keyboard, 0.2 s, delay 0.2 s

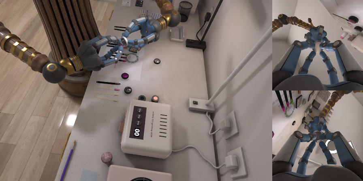R -50 535 583, 80 1 61, 13 -98 -16, 22, tips 0 -20 176, 21 0 177, 0 21 177, -23 0 177. L -2 534 619, -80 1 -60, 17 96 -21, 26, tips 0 23 178, 25 0 178, 0 -23 177, -25 0 177. Camera 1442, 6 84 54, 100 -7 0

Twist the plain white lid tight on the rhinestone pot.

R> x2 L> x15 thumb 0 1 0 index 1 0 1
